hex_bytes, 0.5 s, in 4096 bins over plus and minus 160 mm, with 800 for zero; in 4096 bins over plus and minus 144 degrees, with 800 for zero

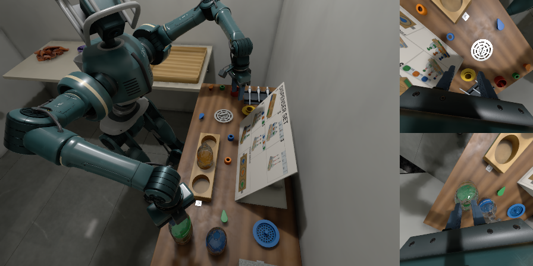R -97 595 197, 0 100 0, 79 0 62, 23. L 134 572 717, 0 100 1, -32 -1 95, 52. Base. Camera 1624, -4 76 65, 100 5 0

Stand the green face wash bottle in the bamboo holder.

82383B6A37FE7FA87CCFA80080080080080080086C800800800
